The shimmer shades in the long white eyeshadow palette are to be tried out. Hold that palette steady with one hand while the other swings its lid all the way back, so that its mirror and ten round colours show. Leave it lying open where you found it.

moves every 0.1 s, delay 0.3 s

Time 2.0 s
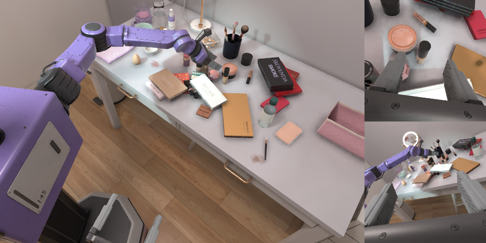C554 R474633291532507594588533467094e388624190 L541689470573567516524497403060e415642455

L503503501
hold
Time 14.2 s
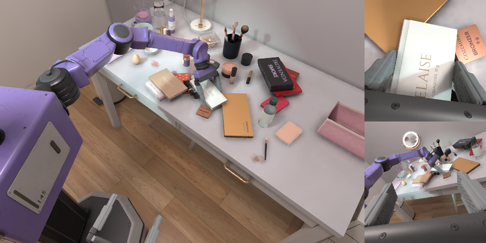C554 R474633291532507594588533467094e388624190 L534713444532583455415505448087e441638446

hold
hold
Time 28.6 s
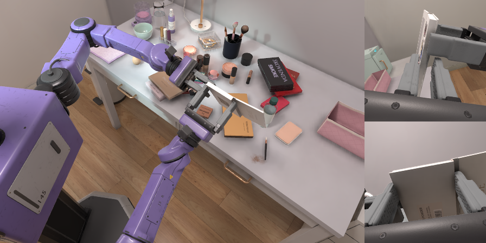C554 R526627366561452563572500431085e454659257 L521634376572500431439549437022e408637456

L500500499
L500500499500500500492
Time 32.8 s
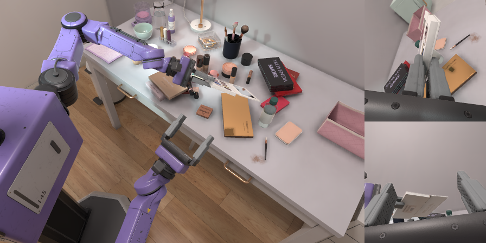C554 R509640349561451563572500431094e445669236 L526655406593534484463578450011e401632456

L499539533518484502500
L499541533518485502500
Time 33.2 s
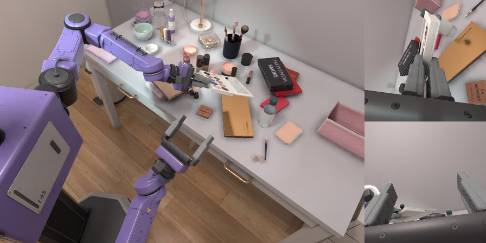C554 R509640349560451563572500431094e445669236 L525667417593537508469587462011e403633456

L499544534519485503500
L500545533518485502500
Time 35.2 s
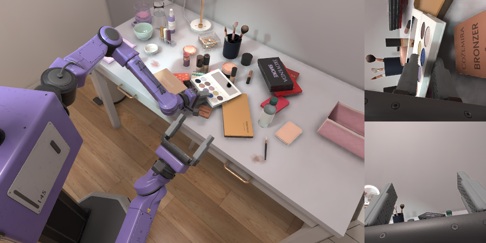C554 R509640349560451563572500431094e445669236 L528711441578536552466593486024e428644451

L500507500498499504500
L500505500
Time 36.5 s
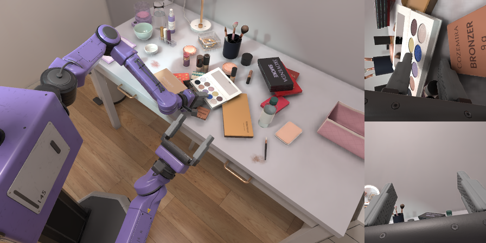C554 R509640349560451563572500431094e445669236 L524712438574545550458589481040e426643452

Re500500500 L479452488492499512500e473483505
L482460490493500510500
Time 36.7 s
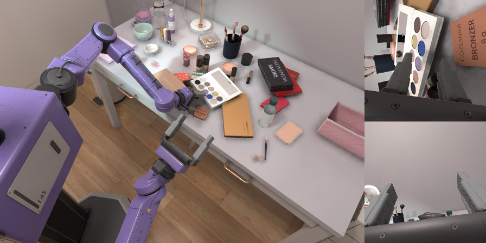C554 R510640349560451563572500431094e445669236 L521708437572549549455587479040e423642453

L486470492495500508500
L492482496497500505500
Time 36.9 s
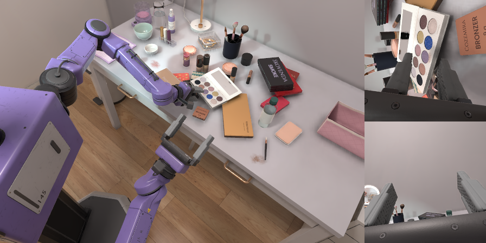C554 R509640349560451563572500431094e445669236 L517700435568556548450583475040e418639454

hold
hold
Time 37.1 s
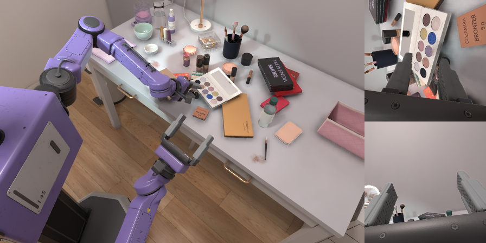C554 R509640349560451563572500431094e445669236 L514693433564562545445579471040e414636455

hold
hold
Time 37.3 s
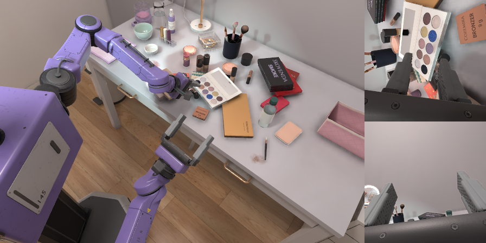C554 R509640349560451563572500431094e445669236 L513690432563564544443576470040e412635455

hold
hold
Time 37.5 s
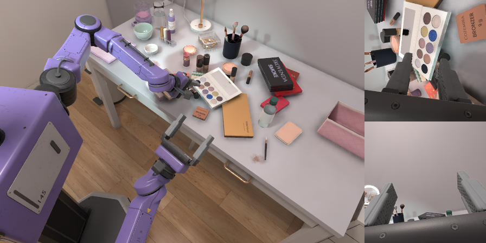C554 R509640349560451563572500431094e445669236 L513690432562564544443576470040e411635455

hold
hold
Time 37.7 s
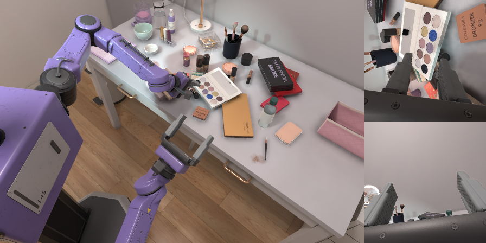C554 R509640349560451563572500431094e445669236 L513690432562564544443576470040e411635455

hold
hold
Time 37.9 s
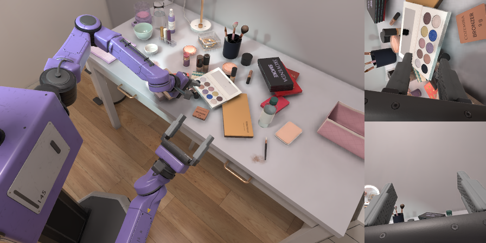C554 R509640349560451563572500431094e445669236 L513690432562564544443576470040e411635455

hold
hold
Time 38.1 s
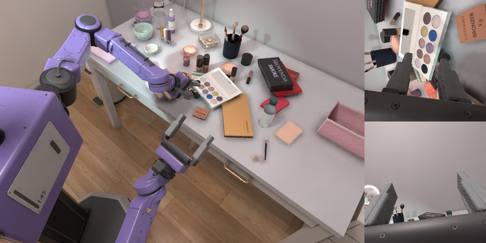C554 R509640349560451563572500431094e445669236 L513690432562564544443576470040e411635455

done
